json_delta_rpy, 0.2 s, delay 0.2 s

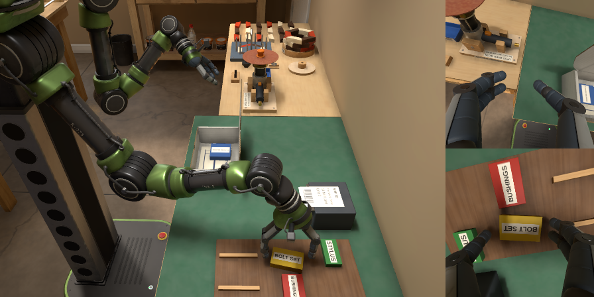R 661 -378 52, -1 -19 -98, -100 7 0, 95, tips 0 -57 146, 12 55 147, -12 55 147. L 428 305 173, 65 3 -76, 9 -100 3, 45, tips 0 32 146, 12 -30 147, -12 -30 147. Base. Camera 547 -896 813, -6 77 -64, 100 6 -3

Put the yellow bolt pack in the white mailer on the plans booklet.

{"right": {"position": {"x": -0.6, "y": -0.2, "z": -1.7}, "grip": 0.57, "thumb": {"thumb_x": 0.0, "thumb_y": 8.0, "thumb_z": 0.0}, "index": {"index_x": 0.0, "index_y": -8.0, "index_z": 0.0}, "middle": {"middle_x": 0.0, "middle_y": -8.0, "middle_z": 0.0}}}
